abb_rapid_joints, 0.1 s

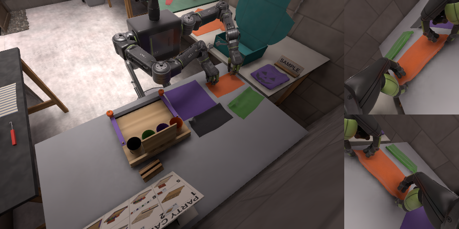R joints 89 -10 -90 98 45 -93 91, 394 185 29, 11 1 -99, 96 26 11, 23, tips 15 28 124, 24 66 125, 7 66 125, -10 41 66, -21 39 60. L joints 72 98 -75 130 73 -47 24, 392 360 29, 10 0 -99, -96 26 -10, 23, tips 15 -28 124, 24 -66 125, 6 -66 125, -10 -40 66, -21 -39 59. Torso joints 241. Base. Camera 874 -416 725, -47 30 -83, 53 85 1
T_ROB_R: MoveAbsJ [88.5,-10.0,-89.9,98.4,45.5,-93.5,91.5], vmax, fine, tool0;
T_ROB_R: g_MoveTo 22.7;
T_ROB_R: Set_thumb [15.2,28.0,124.1];
T_ROB_R: Set_index [23.8,65.7,125.0];
T_ROB_R: Set_middle [6.5,65.8,125.0];
T_ROB_R: Set_ring [-9.5,40.6,66.0];
T_ROB_R: Set_little [-20.8,39.3,59.5];
T_ROB_L: MoveAbsJ [72.2,98.3,-74.9,129.7,72.8,-46.5,23.9], vmax, fine, tool0;
T_ROB_L: g_MoveTo 22.7;
T_ROB_L: Set_thumb [14.7,-27.9,124.1];
T_ROB_L: Set_index [23.5,-65.6,125.4];
T_ROB_L: Set_middle [5.9,-65.6,124.8];
T_ROB_L: Set_ring [-9.7,-40.2,65.7];
T_ROB_L: Set_little [-21.1,-39.1,59.3];
Set_torso [240.7];
Set_base [0.0,0.0,0.0];

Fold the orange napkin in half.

T_ROB_R: MoveAbsJ [90.4,-9.8,-87.7,96.2,50.7,-93.0,89.6], vmax, fine, tool0;
T_ROB_R: g_MoveTo 47.4;
T_ROB_R: Set_thumb [15.2,12.0,124.1];
T_ROB_R: Set_index [23.8,81.7,125.0];
T_ROB_R: Set_middle [6.5,81.8,125.0];
T_ROB_R: Set_little [-21.5,39.4,59.0];
T_ROB_L: MoveAbsJ [67.1,96.3,-65.4,127.9,78.3,-53.1,22.4], vmax, fine, tool0;
T_ROB_L: g_MoveTo 46.7;
T_ROB_L: Set_thumb [14.7,-11.9,124.1];
T_ROB_L: Set_index [23.6,-81.6,125.4];
T_ROB_L: Set_middle [5.9,-81.6,124.8];
T_ROB_L: Set_little [-20.5,-39.2,59.4];
Set_torso [237.8];
